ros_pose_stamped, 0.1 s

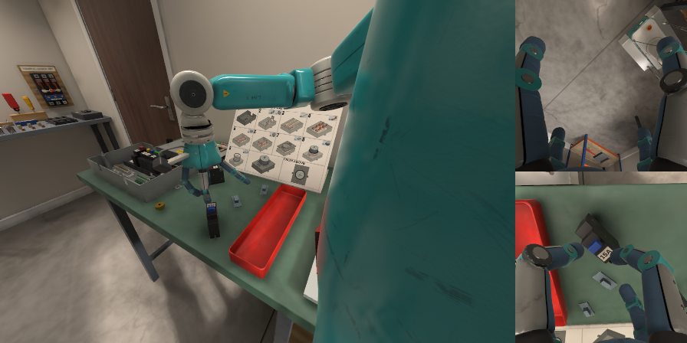R 391 -306 124, 1 1 -100, 69 -72 0, 57, tips 0 -32 123, 21 0 123, 0 38 123, -97 0 108. L 494 218 447, 0 0 -100, 0 -100 0, 126, tips 0 73 123, 73 0 123, 0 -73 123, -73 0 123. Base. Head -60 30. Camera 121 -78 367, 43 -75 -50, -87 -50 0
right_pose: {position: {x: 0.3906, y: -0.3062, z: 0.1235}, orientation: {x: -0.927, y: -0.374, z: -0.006, w: 0.001}}
right_gripper: {position: 0.0567}
right_thumb: {thumb_x: 0.0000, thumb_y: -0.0316, thumb_z: 0.1229}
right_index: {index_x: 0.0214, index_y: 0.0000, index_z: 0.1232}
right_middle: {middle_x: 0.0000, middle_y: 0.0384, middle_z: 0.1235}
right_ring: {ring_x: -0.0970, ring_y: 0.0000, ring_z: 0.1079}
left_pose: {position: {x: 0.4936, y: 0.2181, z: 0.4471}, orientation: {x: 1.000, y: 0.000, z: -0.001, w: 0.000}}
left_gripper: {position: 0.1261}
left_thumb: {thumb_x: 0.0000, thumb_y: 0.0727, thumb_z: 0.1231}
left_index: {index_x: 0.0728, index_y: 0.0000, index_z: 0.1231}
left_middle: {middle_x: 0.0000, middle_y: -0.0728, middle_z: 0.1231}
left_ring: {ring_x: -0.0728, ring_y: 0.0000, ring_z: 0.1231}
base: {forward: 0.0000, left: 0.0000, turn_left: 0.000}
head: {pan: -1.047, tilt: 0.523}

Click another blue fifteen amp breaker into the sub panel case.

right_pose: {position: {x: 0.3902, y: -0.3081, z: 0.1182}, orientation: {x: -0.926, y: -0.378, z: -0.006, w: 0.002}}
right_gripper: {position: 0.0620}
right_thumb: {thumb_x: 0.0000, thumb_y: -0.0396, thumb_z: 0.1229}
right_index: {index_x: 0.0404, index_y: 0.0000, index_z: 0.1232}
right_middle: {middle_x: 0.0000, middle_y: 0.0404, middle_z: 0.1235}
right_ring: {ring_x: -0.0590, ring_y: 0.0000, ring_z: 0.1239}
left_pose: {position: {x: 0.4934, y: 0.2180, z: 0.4472}, orientation: {x: 1.000, y: 0.000, z: -0.001, w: 0.000}}
base: {forward: -0.0002, left: 0.0000, turn_left: 0.000}
head: {pan: -1.046, tilt: 0.523}
